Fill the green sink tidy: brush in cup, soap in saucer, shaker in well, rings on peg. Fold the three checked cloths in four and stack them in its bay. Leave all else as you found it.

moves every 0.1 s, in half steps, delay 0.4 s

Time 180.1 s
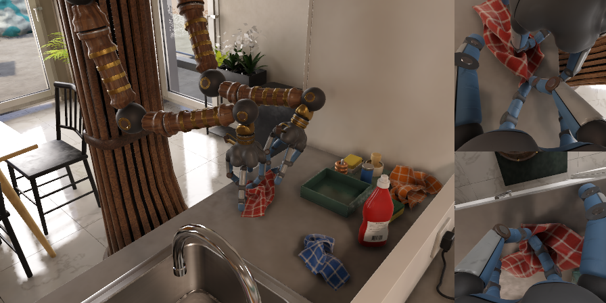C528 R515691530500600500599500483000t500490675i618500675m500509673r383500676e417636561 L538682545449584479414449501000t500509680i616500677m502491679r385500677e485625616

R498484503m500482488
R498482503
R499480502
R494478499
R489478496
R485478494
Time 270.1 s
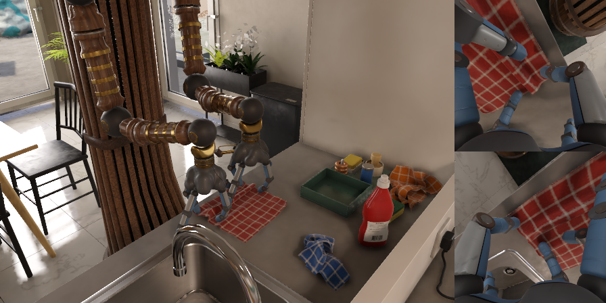C528 R484691495501600500584500446063t500459679i644500660m500541679r354500658e404639559 L519691532500600500416500554063t500541678i646500657m500459678r357500660e469631624

Rt500498500m500502500 Lt500501500m500492500
R502498501 L502500501m500497500r497500497
Rt500498500m500502500 L502500501t500498500i499500501m500502500r496500496
L502498501t500499500
R501498503t500498500m500502500 L502498501t500503500m500500501
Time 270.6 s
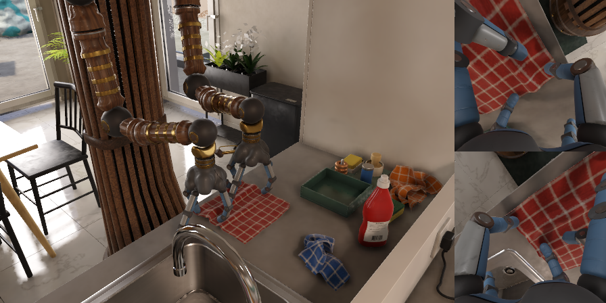C528 R484691494501600500584500446068t500456679i644500660m500544679r354500658e404638559 L520691532500600500416500554082t500549678i646500657m500448678r357500660e470631623

R502498501 L502500501t500506501i500500499m500497501r497500497
Rt500498500m500502500 L502500501m500497501
Rm500502500 L502498501t500506500m500493500
R501498503 L502500501t500505500i503500497m500493501r497500497
Li503500497m500493501
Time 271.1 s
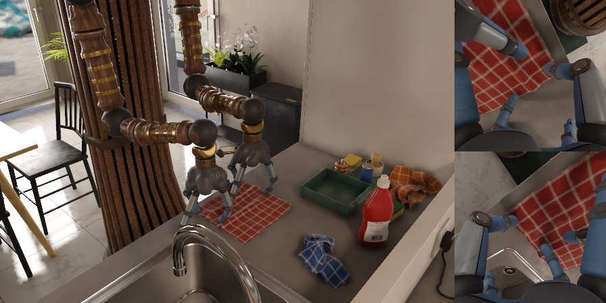C528 R485691494501600500584500446072t500454679i644500660m500546679r354500658e404638559 L520691532500600500416500554082t500549678i646500658m500448678r357500660e470631623

Li503500497m500494501
Lr497500497
Li503500497
Li503500497r497500497
Li503500498r497500497
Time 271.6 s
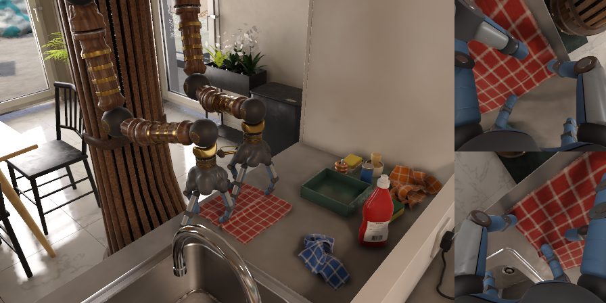C528 R485691494501600500584500446076t500452679i644500660m500548679r354500658e405638559 L521690531500600500416500554096t500558679i640500663m500442679r359500662e470631622

Lr497500497
Li505500496m500498500r497500497
R501496503 L501498503i506500495
R501484503 L501484503r495500496
R499472502t500503500i502500498m500498500 L501472503t500497500m500501500r491500492
R504474497t500509500m500492500 L503474499t500491500m500509500
R507480495t500512500m500489500 L507482495t500488500m500512500
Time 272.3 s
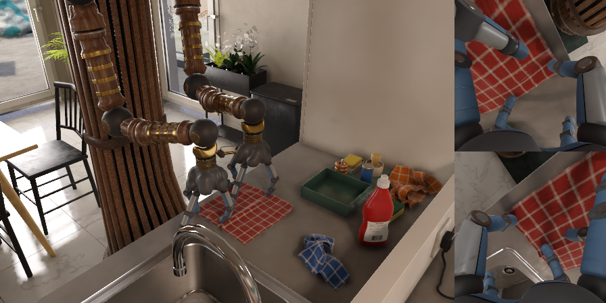C528 R485691494501600500584500446076t500452679i644500660m500548679r354500658e405638559 L521690531500600500416500554098t500558679i641500662m500441679r362500665e470631622

R510484494t500512500m500488500 L510488494t500488500m500512500
R511486492t500505500m500490500 L512490495t500488500m500512500
R511492492t500504500m500495500 L512492495t500488500m500512500
R510498494m500499500 L515496494t500489500m500512500
R511500492t500510496i501500499m500489495r502500502 L516500493t500494500m500511500
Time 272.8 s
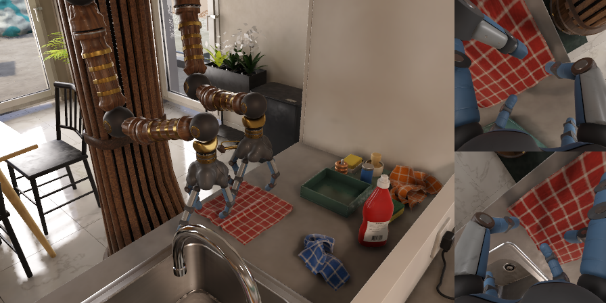C528 R486685493501600500584499446058t500462679i643500660m500540679r354500658e407638557 L522685530500600500416500554080t500548679i644500659m500448679r359500662e471629620

R512498491t500501500i503500497m500498500r500500499 L516500493t500496498i501500499m500506498
R509498491t500504499i502500498m500494498r501500501 L514500492t500488495i498500501m500516493r499500499
R509500491t500496502i505500496m500504502r498500498 L514500492t500499500i502500498m500502500r495500496
R511500492r496500496 L516500493t500495498i501500499m500509497r497500498
R512498491r497500497 L516500493t500491496i499500501m500514494r501500500
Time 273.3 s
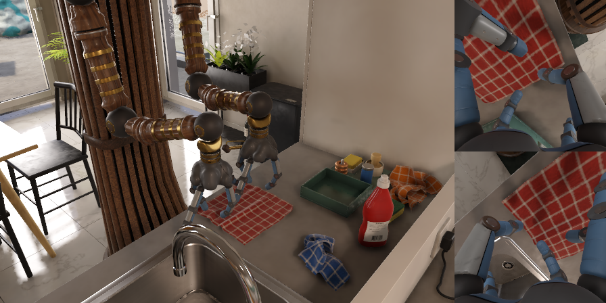C528 R489684490501600500584500446038t500472677i642500661m500529677r355500658e411637554 L526685528500600500416500554048t500533679i644500659m500465679r359500662e473627616

R512498491r497500497 L516500493t500504502i505500496m500496503r496500497
R510500494 L514498492i505500496m500491505
R505504498 L508502498
R502506501 L503504502
R499506502 L500506504
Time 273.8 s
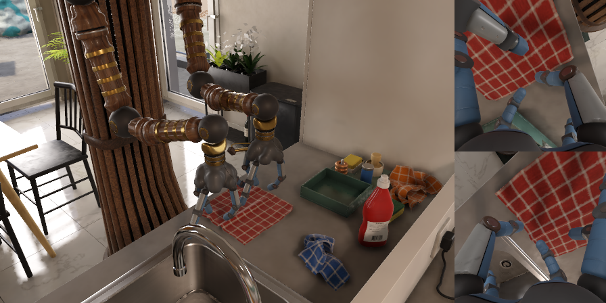C528 R493684487500600500584500446043t500469679i646500658m500531678r357500660e414636552 L531685525500600500416500554021t500521674i641500662m500480673r359500662e475625612

R498506503 L498506503
R501508503 L499508502
R501508503 L501508503
R501508503 L500506504
R498506503 L498504503
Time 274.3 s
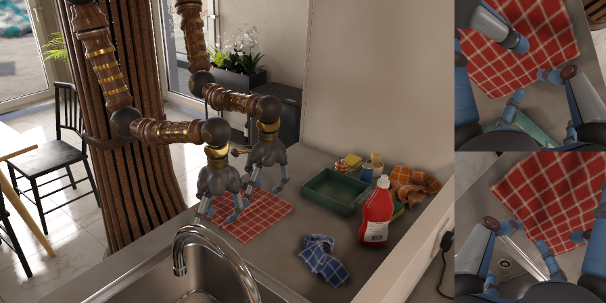C528 R494686486500600500584500446043t500469679i646500657m500532678r357500660e414635551 L532686524500600500416500554043t500531679i646500658m500469679r354500658e476624612

R498502503 L499502502
hold
hold
R501502503 L500502504
R501506503 L500506504
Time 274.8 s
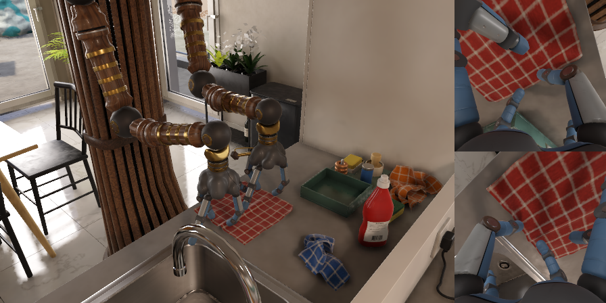C528 R494688486501600500584500446043t500469679i646500657m500532678r357500660e414636552 L532688524500600500416500554043t500532679i646500658m500469679r354500658e476625612

R499508502 L501510503
R499506502 L499508502
L498504503
R500500504
hold
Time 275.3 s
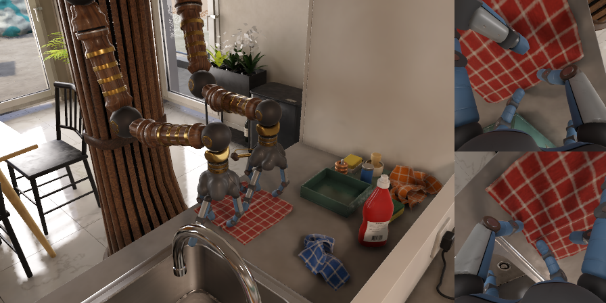C528 R494690486500600500584500446043t500469679i646500657m500532678r357500660e414636552 L532690524500600500416500554043t500531679i646500658m500469679r354500658e476625612

hold
Rt500503500m500498500r498500498 Lt500497500m500503500
R499498502t500508500m500493500 Lt500491500m500508500
Rt500512500m500489500 Lt500488500m500512500
Rt500511500m500489500r497500497 Lt500489500m500512500
Rt500505500m500493500 Lt500492496i498500502m500511495r502500502
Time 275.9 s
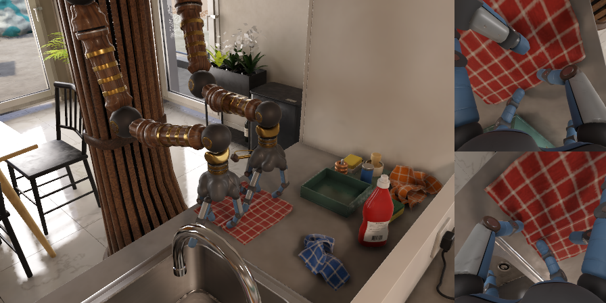C528 R494691486501600500584500446043t500469679i646500657m500532678r357500660e414636552 L532690524500600500416500554043t500531679i646500658m500469679r354500658e476625612

Rt500503500m500495500 Lt500485492i494500505m500521488r507500506
Rt500503499i499500501m500495498 Lt500482489i493500506m500525484
Rt500511494i495500504m500485491r499500499 Li492500506r508500506
Rt500517490i493500506m500477485r503500503 Li492500506r508500506
Rt500513492i492500506m500482489r507500505 Li492500506m500513492r508500506
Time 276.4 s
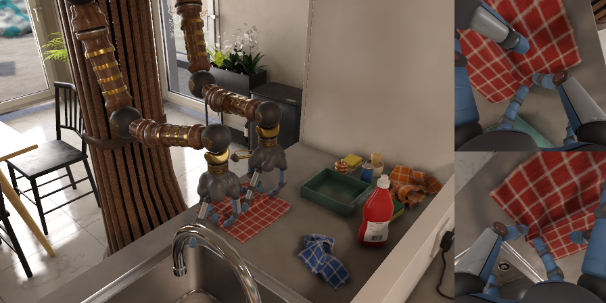C528 R494690486501600500584500446019t500482679i646500657m500520679r358500661e414636552 L532691524500600500416500554012t500516677i645500658m500485676r355500658e476625612

Rt500509495i492500506m500488493r508500506 Lt500490494i492500505m500511493r508500505
Ri492500506r508500506 Lt500493496i492500505m500507495r508500505
Rt500508495i492500505m500489493r508500505 Lt500494497i492500505m500506497r508500505
Rt500507496i492500505m500490494 Lt500495498i492500505m500504498r508500505
Rt500506496i492500505m500491495r503500502 Lt500496498i493500504m501502499r508500504
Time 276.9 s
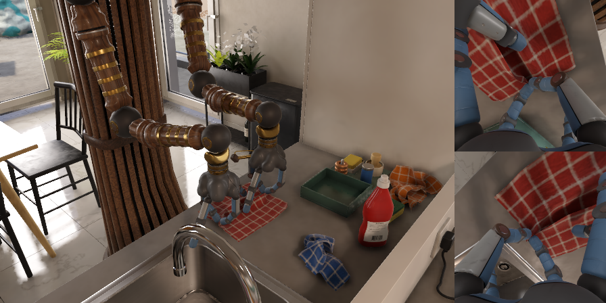C528 R494691486501600500584500446000t500490675i640500662m500510673r362500665e414636552 L532691524500600500416500554000t500509673i634500667m500496670r366500667e476625612

Rt500508496i492500505m500489494r505500503 Lt500495497i496500502m501504498r505500502
Rt500512492i491500505m500483489 Lt500488493m500512492
Rt500513492i492500504m500482488r503500501 Lt500487492i498500500m500514491r503500501
Rt500514491i494500503r502500501 Li498500501
Ri495500502r502500501 Li497500501m500514490r503500501
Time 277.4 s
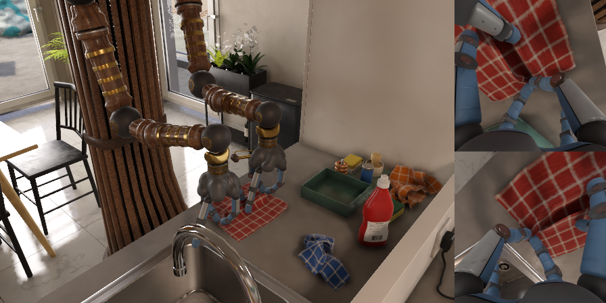C528 R494691486501600500584500446001t500490675i628500671m500510674r373500672e414636552 L532691524500600500416500554000t500510675i622500675m500495671r378500675e476625612

Rm500481487r504500502 Li497500501
Rr503500501 Lm500514490
R501496503r502500501 L501496503
R502482501498500499500r503500501 L502480501498500499500t500487492
R503464499497500498500r503500501 L503464499497500496500e493496492
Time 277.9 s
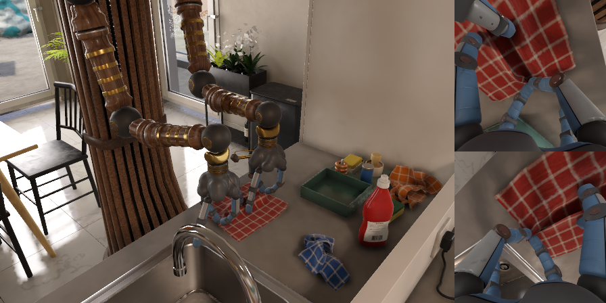C528 R494690486501600500584500446000t500490676i616500677m500510674r378500675e414636552 L532691524500600500416500554000t500509675i618500676m500496671r384500676e476625612

R504456497495500497500 L503458499497500496500
R504458497497500496500r502500501 L503458499497500498500m500515490
R505460498497500496500 L504458500497500498500
R506458497496500495500 L505458498497500496500
R511462492494500494500 L508462493495500493500
R515468485491500491500 L513468489491500491500
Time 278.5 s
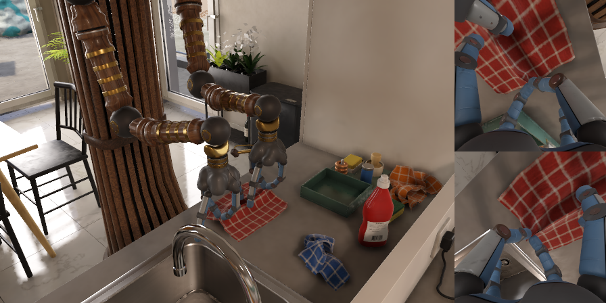C528 R494683485503600498584497446000t500490676i615500677m500510674r384500677e414635551 L533683523502600498416503554000t500509675i616500677m500496672r385500677e475625612

R518470485490500490500 L518472489490500490500
R518470485490500490500 L518470489489500487500
R520470484488500489500 L516470488489500487500
R519470486489500487500 L516470488490500490500
R519470486491500488500 L517470486490500490500
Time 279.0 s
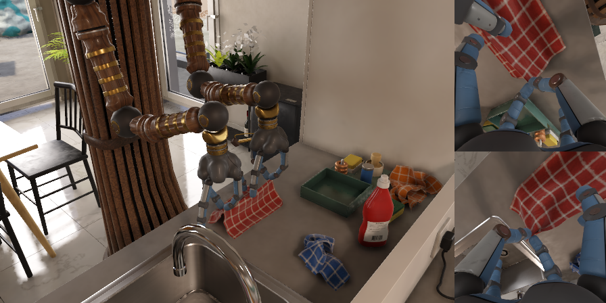C528 R497674482508599493584489447000t500490676i615500677m500510674r385500677e415635551 L535674521507600493416510554000t500509676i616500677m500496672r385500677e475625612

R518470485490500490500 L517470486488500489500
R519470483488500489500 L518470489489500487500
R517472486488500489500 L515472490491500488500
R510480494493500492500 L508482493
L503494499497500498500
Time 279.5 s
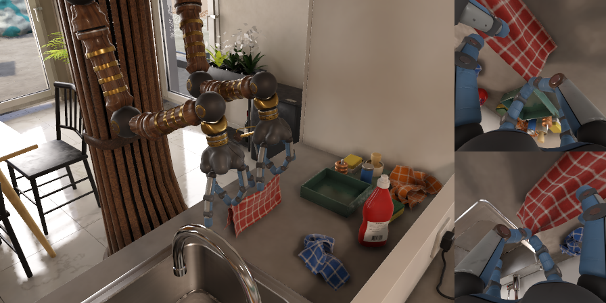C528 R503666476519597484582475448000t500490676i615500677m500510674r385500677e415635551 L541666516518597483418524552000t500509676i616500677m500496672r385500677e474625613

hold
hold
hold
hold
hold
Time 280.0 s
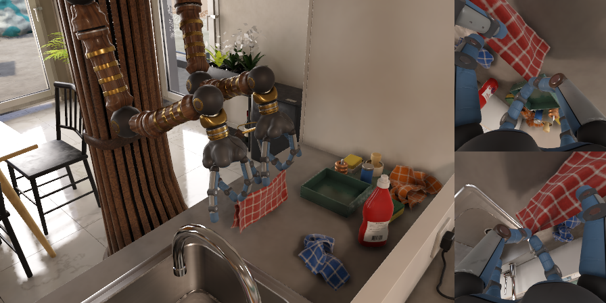C528 R507660473526594477580466450000t500490675i615500677m500510674r385500677e415635551 L544660513525594477420533550000t500509676i616500677m499496672r385500677e474626614

hold
hold
hold
hold
hold
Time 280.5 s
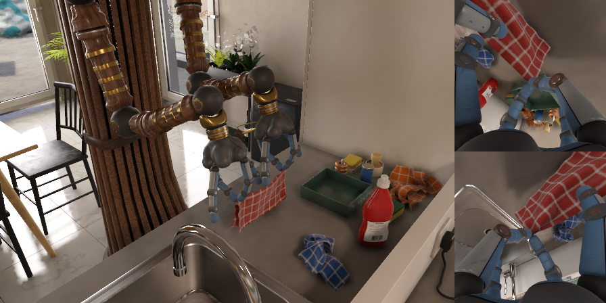C528 R507660473526594477580466450000t500490675i615500677m500510674r385500677e415635551 L544660513525594477420534550000t500509676i616500677m499496672r385500677e474626614

hold
hold
hold
hold
hold
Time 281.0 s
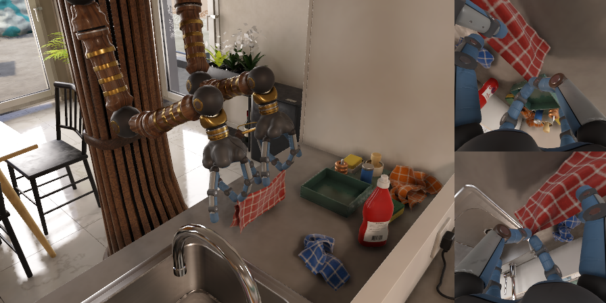C528 R507660473526594477580466450000t500490675i615500677m500510674r385500677e415635551 L544660513525594477420534550000t500509676i616500677m499496672r385500677e474626614

hold
hold
hold
hold
hold
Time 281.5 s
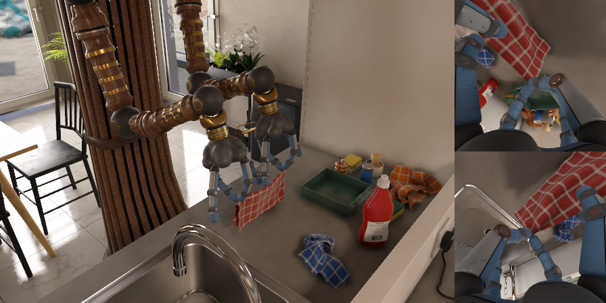C528 R507660473526594477580466450000t500490675i615500677m500510674r385500677e415635551 L544660513525594477420534550000t500509676i616500677m499496672r385500677e474626614

hold
hold
hold
hold
hold
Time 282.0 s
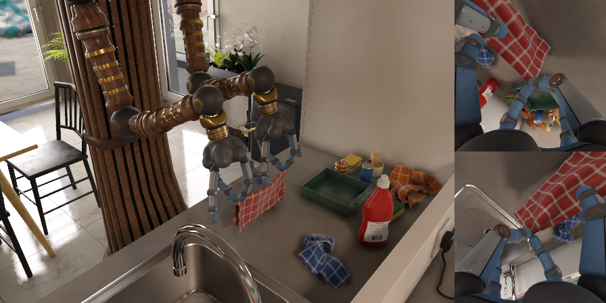C528 R507660473526594477580466450000t500490675i615500677m500510674r385500677e415635551 L544660513525594477420534550000t500509676i616500677m499496672r385500677e474626614

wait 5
R518500485498500499500 L519500486498500499500
R539502467497500498500 L539502467497500496500
R546502459496500495500 L548502458496500495500
R545502461496500495500 L548504458494500494500
R544500463494500494500 L547500460494500494500
R539500467494500494500 L542500466494500494500
R520506484496500495500 L522508485
R499514502 L501516503497500496500
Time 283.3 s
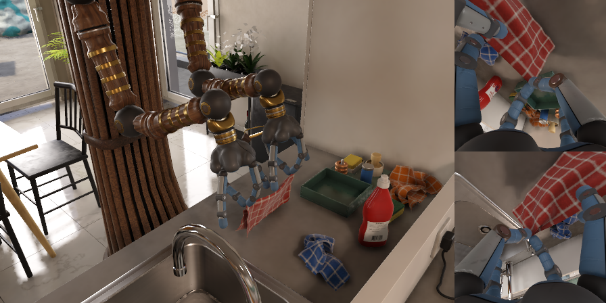C528 R514661466527593475579464451000t500490675i615500677m500510674r385500677e420633547 L551661507527593475421536549000t500509676i616500677m499496672r385500677e477622609

R490518510497500496500 L491516511497500496500
R488518514497500496500 L488516514497500498500
R483516518 L484516516497500498500
R479512521498500499500 L479514521
R477512524498500499500 L477514524
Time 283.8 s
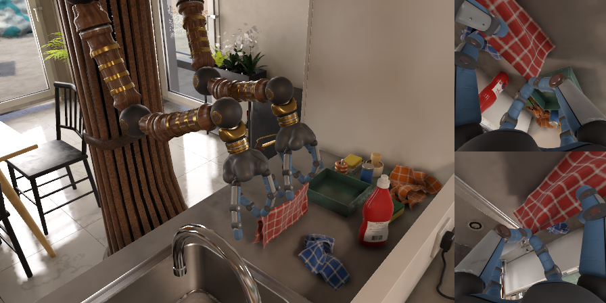C528 R522664459530591473578460452000t500490675i615500677m500510674r385500677e424631544 L560664499530591473422540548000t500509676i616500677m499496672r385500677e481619604

R477510524 L477512524498500499500
R477512524498500499500 L477512524
R478512522 L477512524
R477512524 L477510524
R477512524 L476512523498500499500
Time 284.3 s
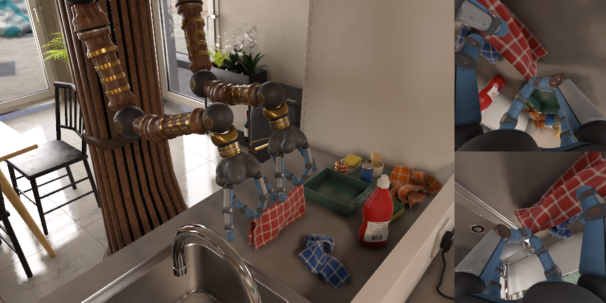C528 R516669464532590471577457453000t500490675i615500677m500510674r385500677e416635550 L554669504531590471423542547000t500509676i616500677m499496672r385500677e476625612

R476514523498500499500 L476514523
R475514525 L475516525
R476514526 L475514525499500497500
R476516526499500497500 L476514526
R475516525 L476516526
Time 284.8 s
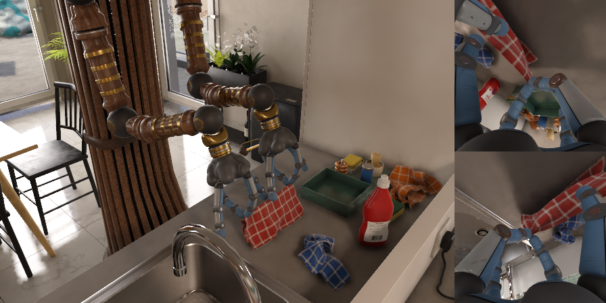C528 R511672469533590470577457453000t500491675i615500677m500510674r385500677e410637554 L549672509532590470423543547000t500509676i616500677m499496672r385500677e474629619

R475516525498500499500 L475516525498500499500
R475516525 L475518525
R474516527498500499500 L475516525
R475514525 L475516525498500499500
R475516525 L476516526
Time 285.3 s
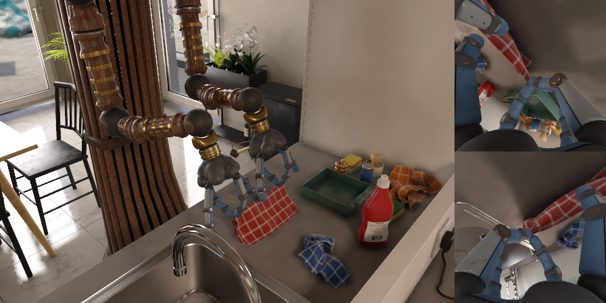C528 R504677476534589469576455453000t500491675i615500677m500510674r385500677e401639561 L542677516533589469424545547000t500509676i616500677m499496672r385500677e470633628

R477514524 L477514524
R477512524498500499500 L476512523
R476512523 L476510523
R476512523 L477512524
R478510522 L478512522
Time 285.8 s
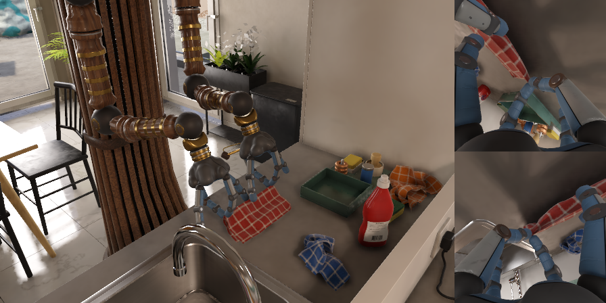C528 R497682482534588468576454454000t500491675i615500677m500510674r385500677e392640567 L535681522534588468424546546000t500509676i616500677m499496672r385500677e468636638

R478510522 L478512522
R476512523 L477512524
R478510522 L478510522
R488506514 L486504513
L496502507
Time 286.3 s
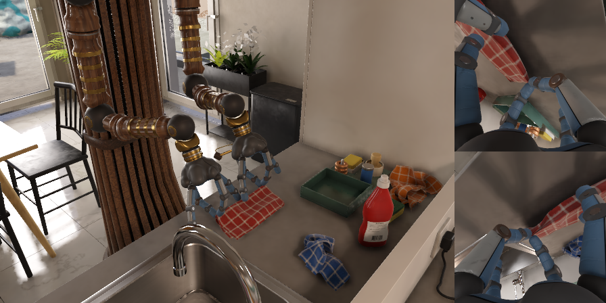C528 R490685488535588468576453454000t500491675i615500677m500510674r385500677e383640574 L528685528534588468424546546000t500509676i616500677m499496672r385500677e466638648

R499500502
hold
hold
hold
hold
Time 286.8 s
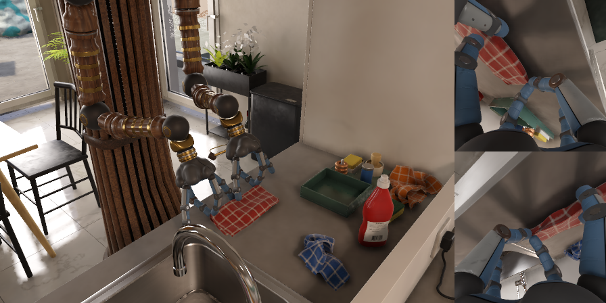C528 R486688492535588468576453454000t500491675i615500677m500510674r385500677e379640576 L524687532534588468424546546000t500509676i616500677m499496672r385500677e465639651

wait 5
Rt500508494i507500497m500486491r493500496 Lt500491494i506500497m501509494r493500497
Rt500499500i520500489m500498499r483500491 Lt500501499i520500489m501496502r484500491
Rt500491503i519500489m500508504r477500486 Lt500509503i522500487m501486507r478500487
Rt500490504i520500487m500510505r480500486 Lt500510503i521500486m501485507r482500489
Rt500491504i514500489m499510505r485500489 Li514500489m500488505r487500491
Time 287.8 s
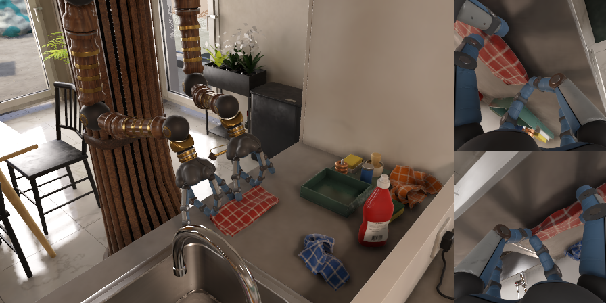C528 R486688492535588468576453454000t500491675i615500677m500510674r385500677e379640577 L524688532534589468424546546000t500509676i616500677m499496672r385500677e465639651

Rt500496501i510500492m500505502r491500492 Lr490500492
Rt500499500
hold
Ri501500499
Rr497500497
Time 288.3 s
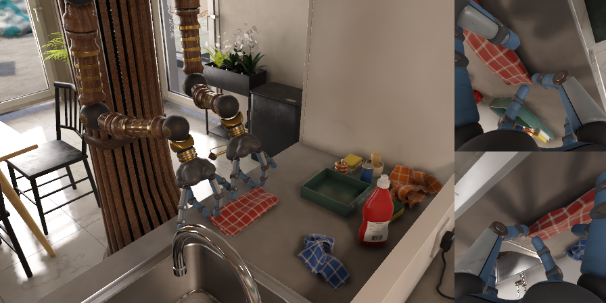C528 R486688492535588468576453454019t500480679i642500661m500519679r356500660e379640577 L524688532534589468424546546018t500520679i643500660m500482678r359500662e465639651

Rr497500498
hold
R499496502t500498500m500502500r495500496 L500496504t500502500m500497500
R491484500503500502500t500493500m500508500r496500496 L500484512502500501500t500508500m500492500
R484468496506500506500t500491500m500509500 L501470519504500505500t500513500m500487500
R481462494506500506500r497500498 L502462522505500507500t500511500m500488501
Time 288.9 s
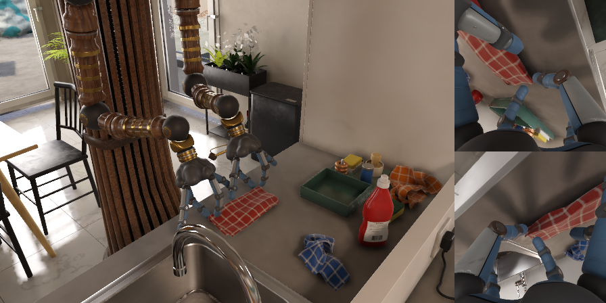C528 R486688492535588468576453454021t500480679i646500658m500520679r359500662e379640576 L524688532534589468424546546020t500520679i646500657m500480679r354500658e465639651

R483462490505498507500r497500497 L503462520507500508500
R481464473504496509500 L501468503509492512500
R480466454504492509500 L501476482511484518500m500499500
R480468445504490509500 L501480469513480521500e506480407
R481470444503488511500 L501480469512480523500
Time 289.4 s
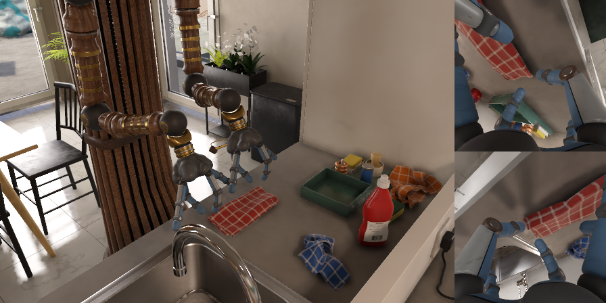C528 R483681490532590471577458453038t500471679i646500657m500528679r356500659e382640574 L525681536531591471422541547045t500533679i646500657m500468679r354500657e465639650

R480468445503488511500 L498478471512480523500
R478468449501490510500 L500478475512478520500
R486476463501492507500 L495486476507474516500
R495484476500492504500 L491498479504470509500
R498486483498492503500 L488502480502470505500
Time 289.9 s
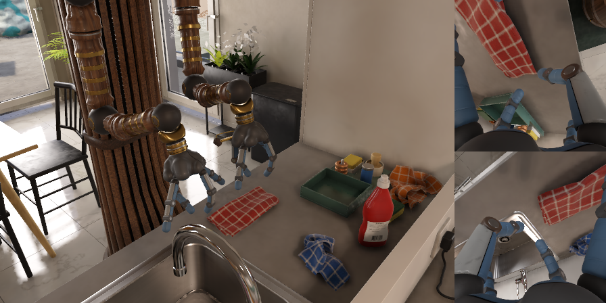C528 R478674478527593477584465458039t500470679i646500657m500529679r354500658e391640567 L524676530519597483411524539048t500534679i646500657m500467679r354500657e467635633

R498488483498492503500 L487502479501468503500
R499490481498492503500 L489502478499468502500
R499490481498494503500 L489504478500468504500
R499490481498494503500 L489504478500468504500
R499488481499492502500 L489502478501468503500
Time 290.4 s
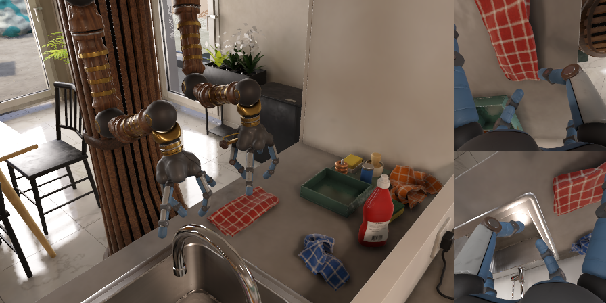C528 R474668468523595480589471466039t500470679i646500657m500529679r354500658e399639559 L523674523509599493402510515048t500534679i646500657m500467679r354500657e468629618

R498488483499492502500 L489502478501468503500
R498490483498492503500 L488502480500468504500
R501490482500492504500 L488502480498468503500
R501488482501492503500 L488504480498468503500
R499488481499492502500 L489502478500468504500
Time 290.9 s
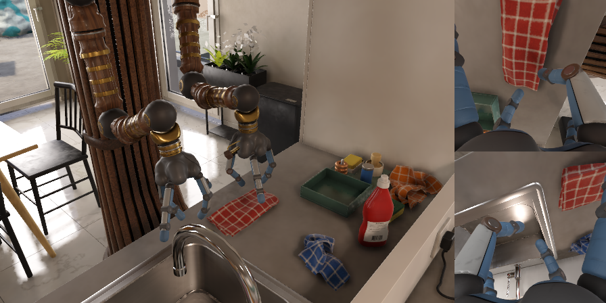C528 R474666462522596481592473473039t500470679i646500657m500529679r354500658e403638554 L520675517507600497402506483048t500534679i646500657m500467679r354500657e467625610

R498490483498492503500 L489502478500470504500
R498488483498492503500 L487502479501470503500
R498488483498492503500 L488504480501468503500
R498490483499494502500 L489502478500468504500
R500490484499494502500 L490502481500470504500
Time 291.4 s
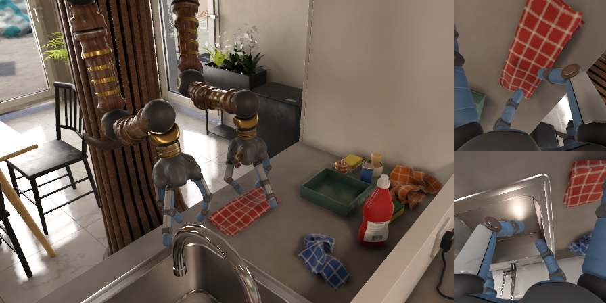C528 R474663456521596482595476481039t500470679i646500657m500529679r354500658e407637549 L516677510504600499412503453048t500534679i646500657m500467679r354500657e466620603

R501490489 L492500489499480502500
hold
hold
R499498506
hold
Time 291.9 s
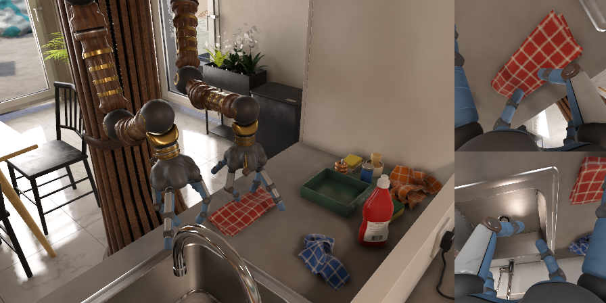C528 R474661450520596483597478488039t500470679i646500657m500529679r354500658e411635545 L513678503500600500430500428048t500534679i646500657m500467679r354500657e465615595

hold
L501512503500502500500
L500524504
L500528504500502500500
L500528504500504500500
